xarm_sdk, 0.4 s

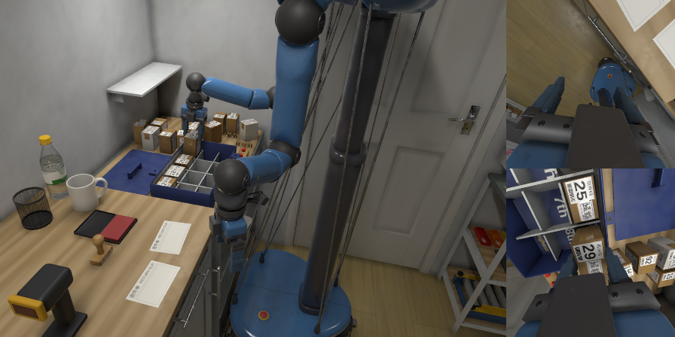R 482 -110 969, 8 0 -100, 100 -1 8, 53. L 160 510 1000, 0 0 -100, 56 -83 0, 94. Base. Camera 11 1117 1639, 14 -83 -53, -98 -21 6
right.set_servo_cartesian([482.1, -110.1, 968.7, 175.4, 0.0, 89.6])
right.set_gripper_position(479)
left.set_servo_cartesian([160.1, 509.9, 1000.1, -180.0, 0.2, 34.3])
left.set_gripper_position(850)
base.move(0.0, 0.0, 0.0)

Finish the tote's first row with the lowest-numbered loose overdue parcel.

right.set_servo_cartesian([482.5, -110.1, 925.6, 175.3, 0.0, 89.6])
right.set_gripper_position(458)
left.set_servo_cartesian([160.1, 510.0, 1000.1, -180.0, 0.2, 34.3])
